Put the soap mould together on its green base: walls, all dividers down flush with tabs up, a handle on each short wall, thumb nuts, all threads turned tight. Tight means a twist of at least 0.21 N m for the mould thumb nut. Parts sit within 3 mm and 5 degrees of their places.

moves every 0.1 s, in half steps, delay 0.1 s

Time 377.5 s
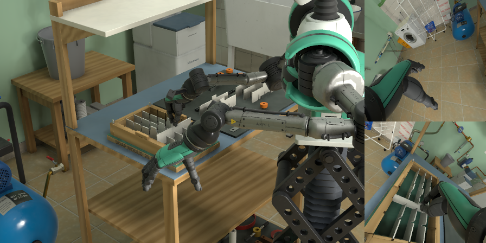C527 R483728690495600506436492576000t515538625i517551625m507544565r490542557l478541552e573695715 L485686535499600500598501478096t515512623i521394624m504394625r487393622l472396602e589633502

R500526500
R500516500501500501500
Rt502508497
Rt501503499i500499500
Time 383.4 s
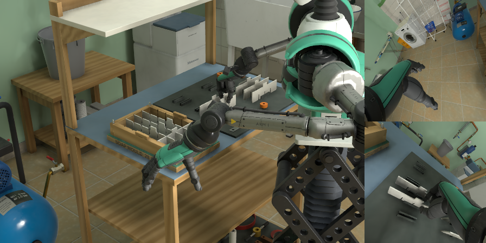C527 R533740759501600500432500573005t515533625i516561626m506543574r490540566l479539559e630662743 L485686535499600500598501478096t515512623i521394624m504394625r487393622l472396602e589633502

R500500500
hold
Rt500504500i500497500
Rt500506500i500494500
Rt500506500
Rt500506500i501494500
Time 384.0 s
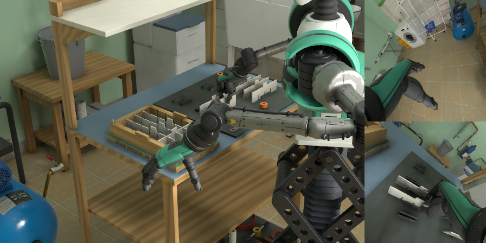C527 R533741759501600500432500573000t515536625i516559626m506543574r490540566l479539559e630663743 L485686535499600500598501478096t515512623i521394624m504394625r487393622l472396602e589633502

R500498500t500506500i501494500
R500488500t500505498i501494498m500500499
R500476500t501508496i502491496m500500497r500500497l500500498
R500464500t501509496i501493497
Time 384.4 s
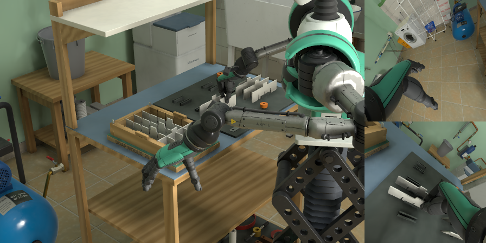C527 R533740759501600500432500573000t515539625i516554626m506543574r490540566l479539559e630663743 L485686535499600500598501478096t515512623i521394624m504394625r487393622l472396602e589633502

R500456500t501510497i501496498m501500497r500500497l501500497
R501458499i500497498m501500497r500500497e511488500
R501466499i500497498m500500497r500500497l501501498e507488501
R500482500i500497498m500500497r500500497l500500498
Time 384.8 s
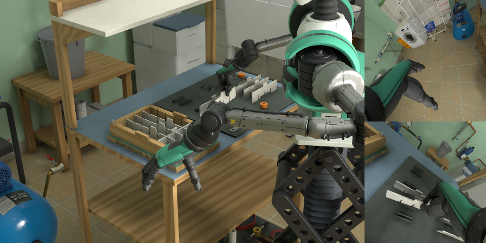C527 R533732759501600500432500573000t515538625i517551625m507543570r490540562l479539556e632661742 L485686535499600500598501478096t515512623i521394624m504394625r487393622l472396602e589633502

R500494500
Rm500500497r500501498l500501498
hold
hold
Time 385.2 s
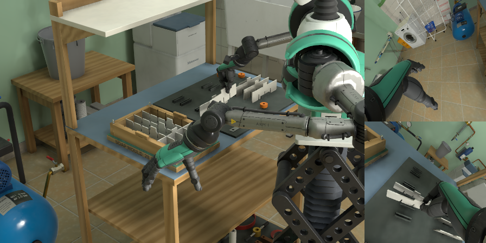C527 R533729759501600500432500573000t515538625i517551625m507543567r490540559l479540554e633660743 L485686535499600500598501478096t515512623i521394624m504394625r487393622l472396602e589633502

Rm500501499r500501499l500501499e506520489
Re507542476
Re510552467
Re506544472
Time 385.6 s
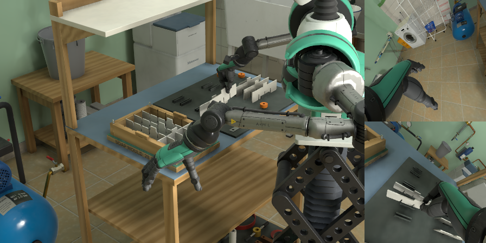C527 R533729759501600500432500573000t515538625i517551625m506544565r490541558l478542552e633664740 L485686535499600500598501478096t515512623i521394624m504394625r487393622l472396602e589633502

hold
hold
R499498501
hold
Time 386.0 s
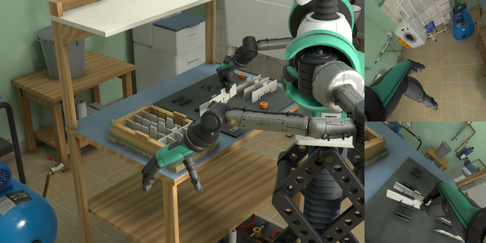C527 R533729759501600500432500573000t515538625i517551625m506544565r490541558l478542552e634670737 L485686535499600500598501478096t515512623i521394624m504394625r487393622l472396602e589633502

hold
R501476499t502511497i500498499r499501499
R501452499
R494438492
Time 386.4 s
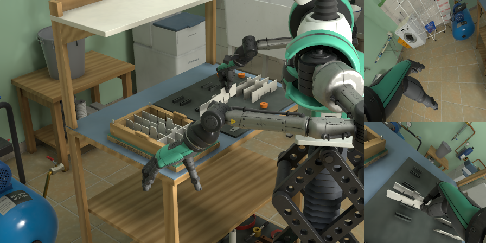C527 R533728759501600500432500573000t515538625i517551625m506544565r490542558l478542552e634669737 L485686535499600500598501478096t515512623i521394624m504394625r487393622l472396602e589633502

R486440483
R470456468499500501500
R456476453497500503500
R440492435496500504500e438482540
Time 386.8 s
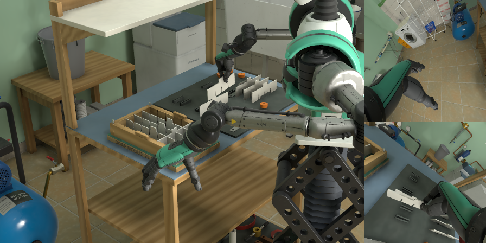C527 R530716755500600500432500574000t515539625i517552626m506544565r490542557l478542552e632668739 L485686535499600500598501478096t515512623i521394624m504394625r487393622l472396602e589633502

R428496422496502504500e418478545
R426498421496502504500e411496533
R429498424494502506500e417532504
R428500420494502506500
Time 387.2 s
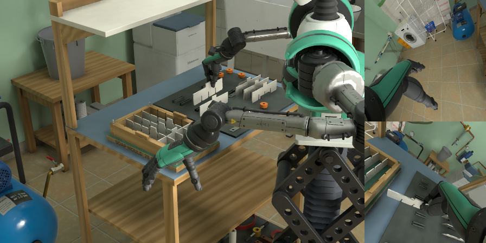C527 R516715741498600498433500574000t515539625i517552626m506544565r490542557l478542552e617665747 L485686535499600499598501478096t515512623i521394624m504394625r487393622l472396602e589633502

R423498415494502506500
R419498414494502506500
R419498414494502506500
R421498413496500507500
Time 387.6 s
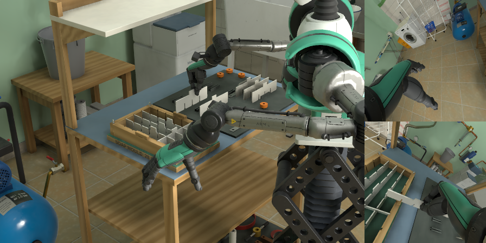C527 R500715724494600494434500575000t515539625i517552626m506544565r490542557l478542552e598680740 L485686535499600499598501478096t515512623i521394624m504394625r487393622l472396602e589633502

R423498415496500507500
R433504428496502504500
R448512442496502504500
R467526462
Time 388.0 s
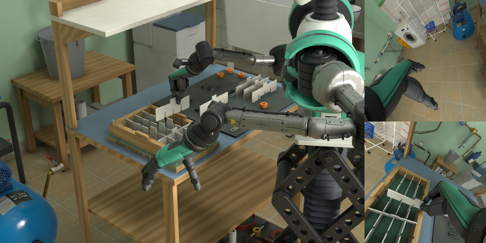C527 R484715707491599492435500576000t515539625i517552626m506544565r490542557l478542552e580689728 L485686535499600499598501478096t515512623i521394624m504394625r487393622l472396602e589633502

R483536480
R494530494
hold
R500502500
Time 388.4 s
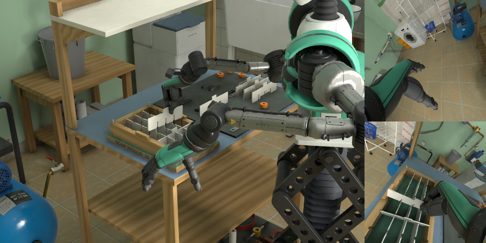C527 R479721701489599491435500576000t515539625i517552626m506544565r490542557l478542552e577691723 L485686535499600500598501478096t515512623i521394624m504394625r487393622l472396602e589633502

hold
hold
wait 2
R499502501503500497500
R497506500510500493500
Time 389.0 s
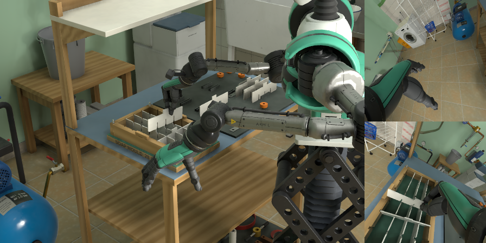C527 R479722701489599491435500576000t515539625i517552626m506544565r490542557l478542552e577691723 L485686535499600500598501478096t515512623i521394624m504394625r487393622l472396602e589633502

R494508497511502491500
R494506497511502491500
R496506499506500494500
R500506500
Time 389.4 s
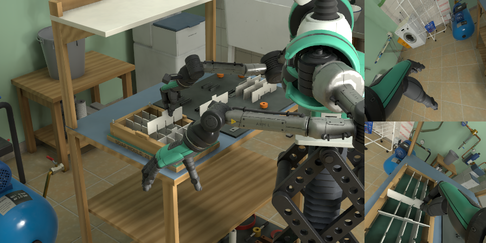C527 R479723701494600497436498577000t515539625i517552626m506544565r490542557l478542552e573691721 L485686535499600500598501478096t515512623i521394624m504394625r487393622l472396602e589633502

R501508501
R501510501
R500510500
R500510500
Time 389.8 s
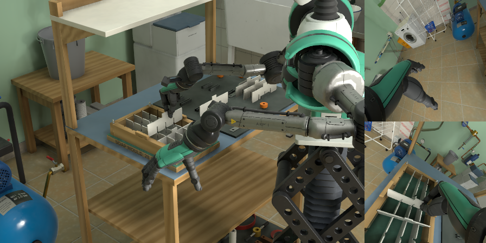C527 R479725701495600498435498576000t515539625i517552626m506544565r490542557l478542552e573691721 L485686535499600500598501478096t515512623i521394624m504394625r487393622l472396602e589633502

R500508500
R500508500e499496504
R500508500
R500508500
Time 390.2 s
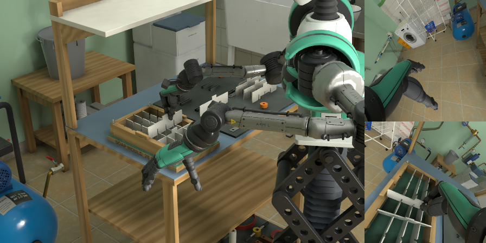C527 R479727701495600498436498576000t515539625i517552626m506544565r490542557l478542552e573691721 L485686535499600500598501478096t515512623i521394624m504394625r487393622l472396602e589633502

hold
R500502500
hold
hold
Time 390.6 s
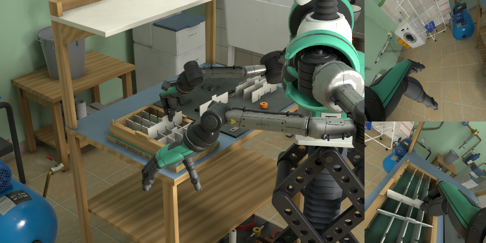C527 R479728701495600498435498576000t515539625i517552626m506544565r490542557l478542552e573691721 L485686535499600500598501478096t515512623i521394624m504394625r487393622l472396602e589633502

hold
R500506500501502499500
R500514500503504497500
R500524500
R500530500
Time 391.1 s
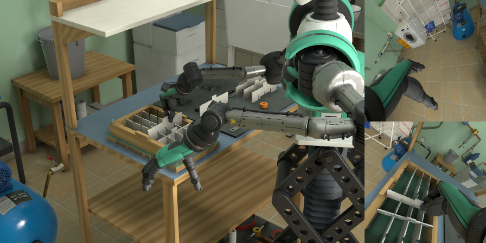C527 R479730701496600499436498577000t515539625i517552626m506544565r490542557l478542552e573692720 L485686535499600500598501478096t515512623i521394624m504394625r487393622l472396602e589633502

R501532499
R500530500
R500518500
Rt502508497i500498499
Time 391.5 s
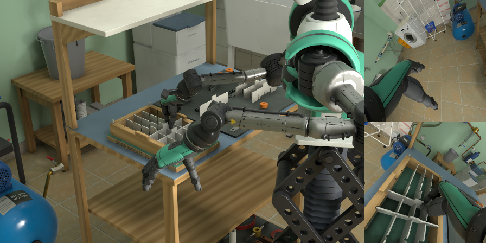C527 R479736701497600499437498577000t515539625i517552626m506544565r490542557l478542552e574693719 L485686535499600500598501478096t515512623i521394624m504394625r487393622l472396602e589633502

Rt501503499i500499500
R500502500501500499500t500499500i500501500
Rt500499500i500502500
Rt500498500
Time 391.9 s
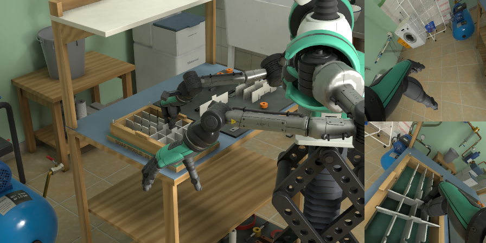C527 R479737701497600500437498577000t515538625i516552626m506544565r490542557l478542552e574693719 L485686535499600500598501478096t515512623i521394624m504394625r487393622l472396602e589633502

Rt500498500i499504501
Rt500496500i498509501m500500502r500499501l500499501
Rt500494499i498514499m500499505r500500502l500498504
Rt501497499i499511499m500500506r500499506l500499503
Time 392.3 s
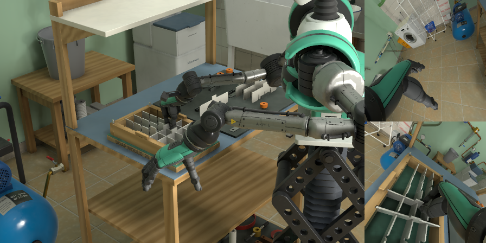C527 R479737701497600500437498577000t515534625i516554626m506544565r490542557l478541552e574693718 L485686535499600500598501478096t515512623i521394624m504394625r487393622l472396602e589633502

Ri499505499m500500503l501499504
Rt500501500i500499500m500500502r500500503l501499504
Ri500498500m500500502r500500502
Rr500500502
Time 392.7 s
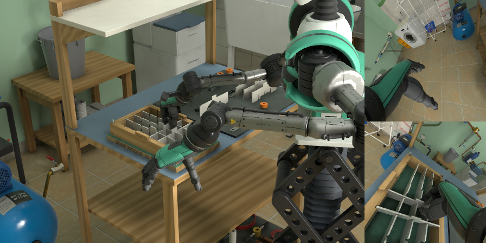C527 R479737701497600500437498577007t515531624i515563626m507544571r490541563l479539557e574693718 L485686535499600500598501478096t515512623i521394624m504394625r487393622l472396602e589633502

Rm500500502
Rm500500502r500500501l500500501
Rr500499501
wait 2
Re510516482
Re517532458
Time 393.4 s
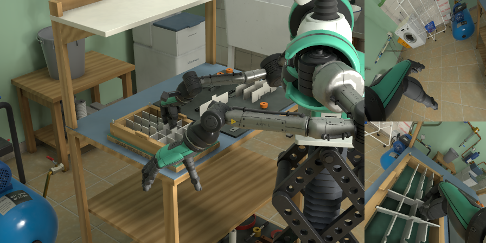C527 R479737701497600500437498577006t515532624i515562626m507544574r490540566l478539560e574693718 L485686535499600500598501478096t515512623i521394624m504394625r487393622l472396602e589633502

R500500500e521538442
Re518536436
R500500500501500501500e517532432
R501502501e514526438
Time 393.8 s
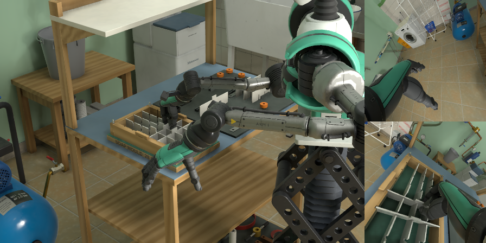C527 R479737701497600500436499577006t515532624i515562626m507544574r490540566l478539560e577700708 L485686535499600500598501478096t515512623i521394624m504394625r487393622l472396602e589633502

Re508512463
hold
hold
hold
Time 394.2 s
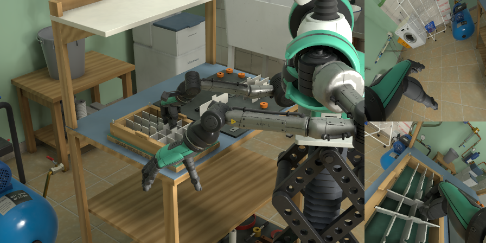C527 R479737701497600500436498577006t515532624i515562626m507544574r490540566l478539560e579703700 L485686535499600500598501478096t515512623i521394624m504394625r487393622l472396602e589633502

R500478500
R503456500
R511444508
R523448520
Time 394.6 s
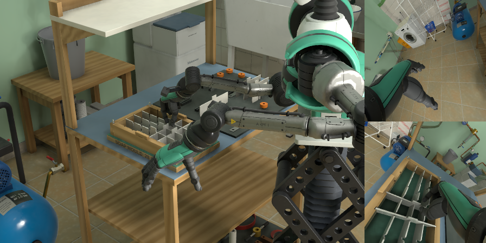C527 R479731701497600500437498577006t515532624i515562626m507544574r490540566l478539560e578703700 L485686535499600500598501478096t515512623i521394624m504394625r487393622l472396602e589633502

R537462534
R551478548499498499500
R565486562
R577490571
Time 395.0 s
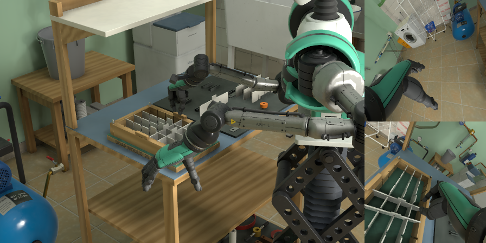C527 R488724709497600500436498577006t515532624i515562626m507544574r490540566l478539560e583703704 L485687535499600500598501478096t515512623i521394624m504394625r487393622l472396602e589633502

R582490573501498499500
R582490573e584486544
R581490575500498497500
R581492575
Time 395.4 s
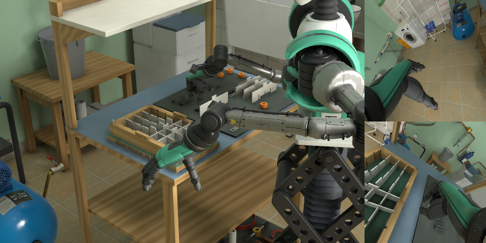C527 R505722724497600500435498576006t515532624i515562626m507544574r490540566l478539560e600702713 L485687535499600500598501478096t515512623i521394624m504394625r487393622l472396602e589633502

R581494575500498497500
R582498573
R582500573
R581504575501500499500
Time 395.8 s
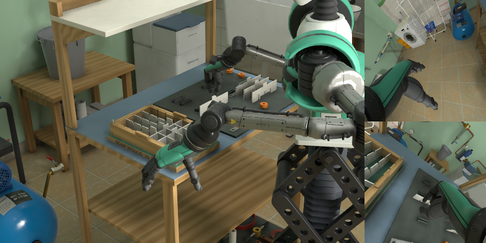C527 R522721740498600499434499575006t515532624i515562626m507544574r490540566l478539560e618697717 L485686535499600500598501478096t515512623i521394624m504394625r487393622l472396602e589633502

R581506575501498499500
R582508576e571466489
R582510576
R581512575501498499500
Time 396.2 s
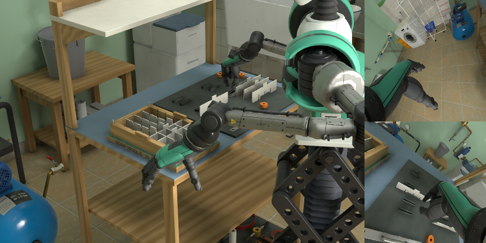C527 R539723756499600500434500575006t515532624i515562626m507544574r490540566l478539560e634691715 L485686535499600500598501478096t515512623i521394624m504394625r487393622l472396602e589633502

R581516575
R579516573
R581518575500500497500
R579518573
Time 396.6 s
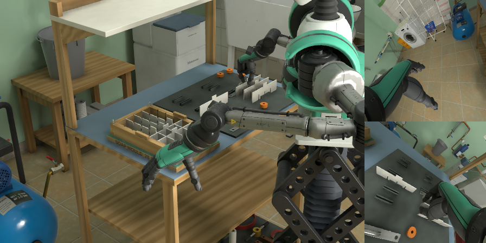C527 R556726771500600500433500574006t515532624i515562626m507544574r490540566l478539560e644685711 L485686535499600500598501478096t515512623i521394624m504394625r487393622l472396602e589633502

R578516572501498499500
R574516568e523474503
R560512554
R540508537
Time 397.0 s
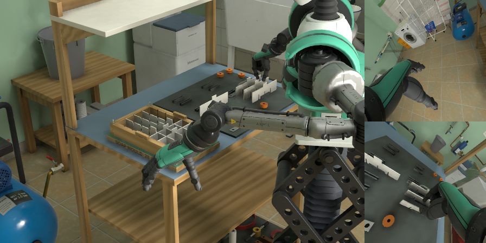C527 R572729785501600500432501573006t515532624i515562626m507544574r490540566l478539560e650680711 L485686535499600500598501478096t515512623i521394624m504394625r487393622l472396602e589633502

R520504520
R507502507
hold
hold
hold
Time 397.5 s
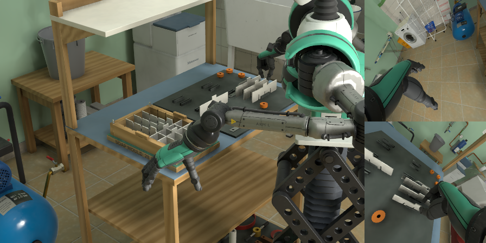C527 R575730789501600500432501573006t515532624i515562626m507544574r490540566l478539560e651678712 L485686535499600500598501478096t515512623i521394624m504394625r487393622l472396602e589633502

R496514499
R494530497
R496536499
R500530500
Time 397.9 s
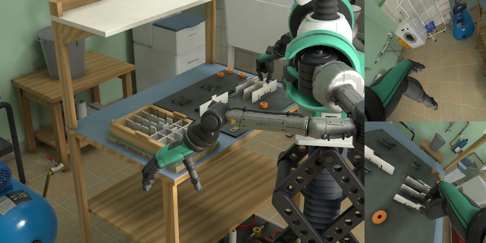C527 R575734788501600500432501573006t515532624i515562626m507544574r490540566l478539560e650679712 L485686535499600500598501478096t515512623i521394624m504394625r487393622l472396602e589633502

R500518500
hold
hold
hold
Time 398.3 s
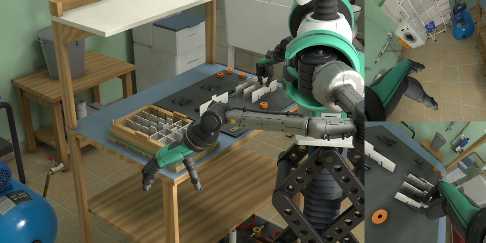C527 R575737789501600500432501573006t515532624i515562626m507544574r490540566l478539560e649681711 L485686535499600500598501478096t515512623i521394624m504394625r487393622l472396602e589633502

Rt500505500i501495500
hold
Rt500505500i501494500
Rt500505500i500494500
Rt500505500i500494500
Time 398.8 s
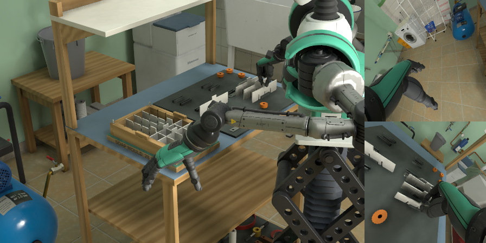C527 R575737789501600500432501573000t515537625i516556626m507544574r490540566l478539560e649681711 L485686535499600500598501478096t515512623i521394624m504394625r487393622l472396602e589633502

Rt500505500
R500494500t500504498i501495498
R500484500t501508496i501492497m500500497r500500498l501500497
R500470500t501509496r500500497
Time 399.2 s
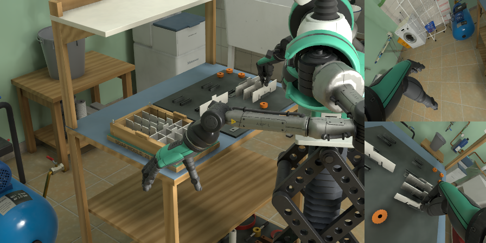C527 R575736788501600500432501573000t515538625i517552626m507544574r490540566l478539560e649680711 L485686535499600500598501478096t515512623i521394624m504394625r487393622l472396602e589633502

R499456499500498500500t501509497i501496498m500500497r500500497
R499454499m500500497r500500497l501500497
R500462500
R500476500m500500497r500500497l500501498
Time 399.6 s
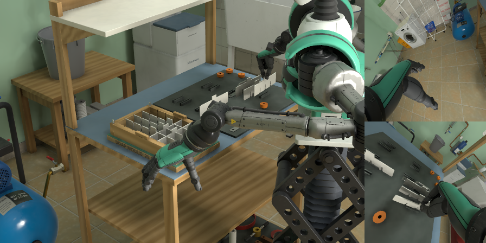C527 R575728788501600500431500573000t515537625i517550625m507544569r490540562l479539556e651679712 L485686535499600500598501478096t515512623i521394624m504394625r487393622l472396602e589633502

R500488500
Rm500500497r500501498l500501498
hold
hold
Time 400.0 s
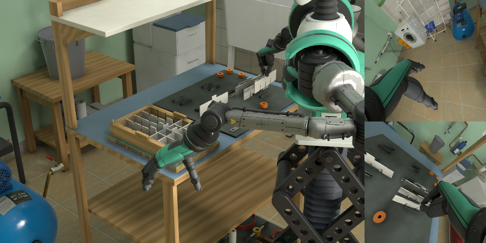C527 R575726788501600500431501573000t515537625i517550625m507544566r490540559l479540553e651678712 L485686535499600500598501478096t515512623i521394624m504394625r487393622l472396602e589633502

Rt502510497m500501499r500501499l500501499e493512496
Re477536483
Re462556473
R500498500e450560470
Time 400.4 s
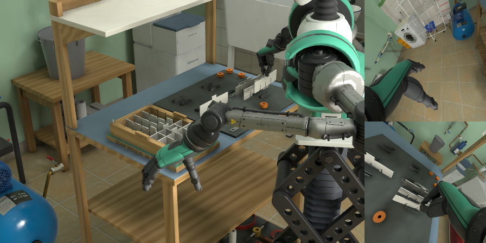C527 R575726789501600500431501573000t515537625i517550625m507545565r490541558l478541552e649681711 L485686535499600500598501478096t515512623i521394624m504394625r487393622l472396602e589633502

Ri500497499r500501499e446558472
R501500501501500499500e442554473
Re441550475
Re458532483
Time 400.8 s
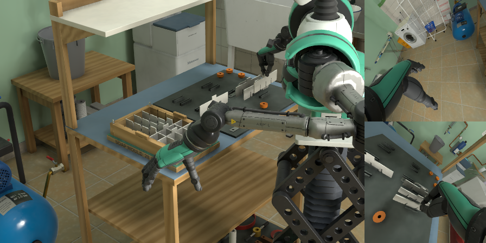C527 R575726789501600500431501573000t515537625i517551625m507545565r490542557l478541552e639693704 L485686535499600500598501478096t515512623i521394624m504394625r487393622l472396602e589633502

hold
hold
R500498500
hold
R500496500
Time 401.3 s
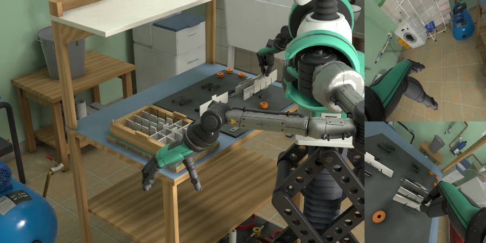C527 R575726789502600500431501573000t515537625i517551625m507545565r490542557l478541552e633697702 L485686535499600500598501478096t515512623i521394624m504394625r487393622l472396602e589633502

R500480500
R499460499
R490450490
R480450480
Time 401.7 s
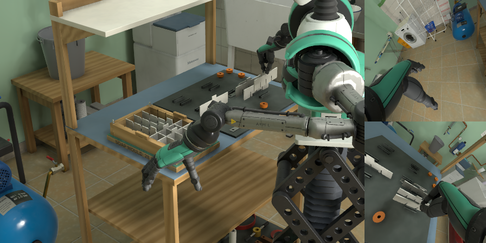C527 R575722789502600501432501573000t515537625i517551625m507545565r490542557l478541552e634696703 L485686535499600500598501478096t515512623i521394624m504394625r487393622l472396602e589633502

R466464466
R450482453499502499500
R435494438
R425498428500502500500
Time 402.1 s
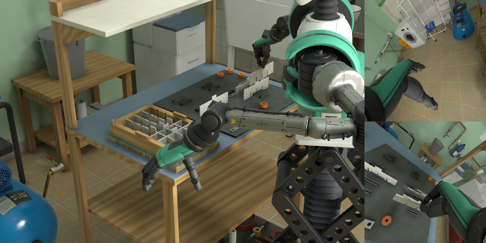C527 R568715782502600501432501573000t515537625i517551625m507545565r490542557l478541552e633697704 L485686535499600500598501478096t515512623i521394624m504394625r487393622l472396602e589633502

R422500422499502501500
R419500422
R421500421
R421498421500502500500
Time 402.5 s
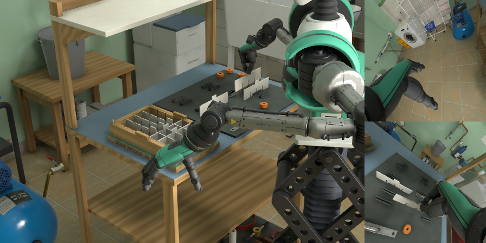C527 R552715767502600500433501574000t515538625i517551625m507545565r490542557l478541552e628700701 L485686535499600500598501478096t515512623i521394624m504394625r487393622l472396602e589633502

R423498418
R423498418499502501500
R425500417499502501500
R428500414
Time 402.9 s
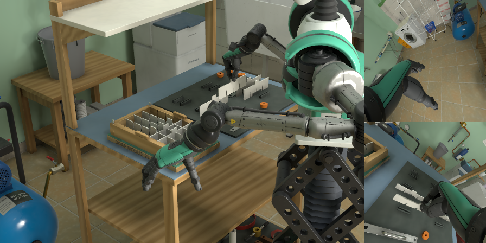C527 R536714750501600500434501575000t515538625i517551625m507545565r490542557l478541552e620703700 L485686535499600499598501478096t515512623i521394624m504394625r487393622l472396602e589633502

R429498412
R430498411499502501500
R433500411e443510492
R436500408500502500500e445504504
